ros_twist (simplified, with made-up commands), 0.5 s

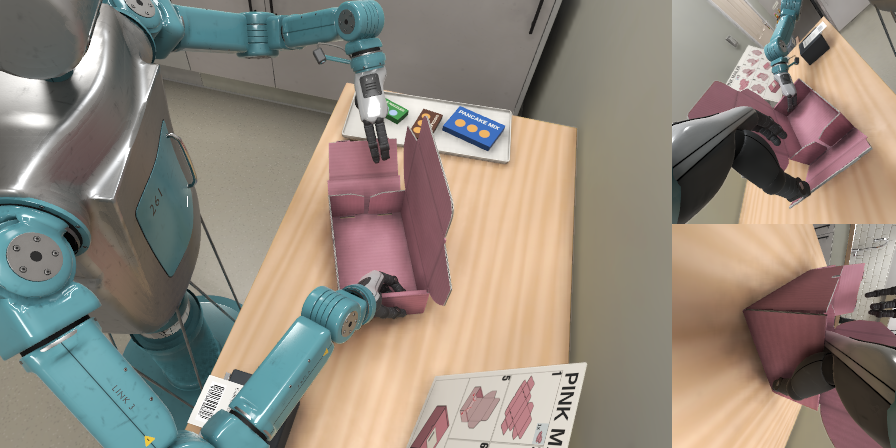R 534 -113 25, 69 -8 -72, 0 99 -12, 3, tips 14 42 124, 20 60 123, 4 60 123. L 493 182 163, 16 -4 -99, -15 99 -6, 71, tips 15 -3 125, 21 -90 126, 4 -88 125. Base. Camera 419 -512 848, 0 58 -81, 100 0 0

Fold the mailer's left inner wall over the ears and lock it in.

right_twist: {linear: {x: 0.000, y: 0.000, z: 0.000}, angular: {x: 0.00, y: 0.00, z: 0.00}}
right_gripper: {position: 0.000}
right_thumb: {thumb_x: 0.000, thumb_y: 0.000, thumb_z: 0.000}
right_index: {index_x: 0.000, index_y: 0.000, index_z: 0.000}
right_middle: {middle_x: 0.000, middle_y: 0.000, middle_z: 0.000}
left_twist: {linear: {x: -0.020, y: 0.175, z: -0.066}, angular: {x: -0.25, y: -0.40, z: 0.02}}
left_gripper: {position: 0.065}
left_thumb: {thumb_x: 0.000, thumb_y: -0.002, thumb_z: -0.003}
left_index: {index_x: 0.000, index_y: 0.004, index_z: 0.000}
left_middle: {middle_x: 0.000, middle_y: 0.000, middle_z: -0.002}
cmd_vel: {linear: {x: 0.000, y: 0.000}, angular: {z: 0.000}}
